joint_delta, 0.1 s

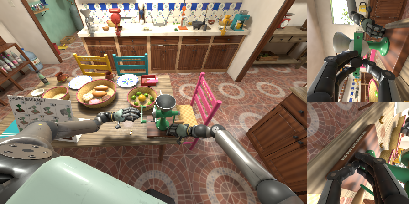R joints 37 18 -55 68 -51 -5 22, 544 70 46, 9 75 -66, 9 65 75, 0, tips 0 -5 142, 23 2 146, 0 9 148, -23 2 146. L joints 27 55 -77 62 40 68 75, 522 293 159, 40 -91 8, 5 -7 -100, 28, tips 0 20 144, 23 -8 143, 0 -26 147, -23 -10 143. Torso joints 837. Base. Camera 127 30 783, 63 24 -73, 36 -93 0

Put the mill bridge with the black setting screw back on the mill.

R497497499483505517486500t500497501i500500500m500495498r500500500 L504498497504497496499485t500484494i500500500m500525491r500501499 B500500500
